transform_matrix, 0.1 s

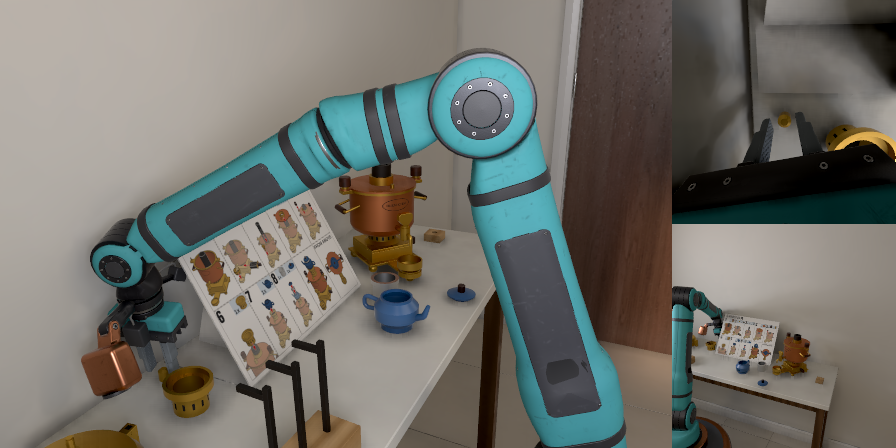R 670 305 31, 8 -15 -98, -90 -44 0, 32. Camera -110 721 564, 63 -70 -33, -76 -65 -4
matrix: 0.436 -0.896 0.080 0.670 -0.883 -0.443 -0.153 0.305 0.173 -0.004 -0.985 0.031; gripper: 0.032

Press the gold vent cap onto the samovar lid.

matrix: 0.437 -0.896 0.079 0.670 -0.882 -0.444 -0.155 0.304 0.174 -0.001 -0.985 0.020
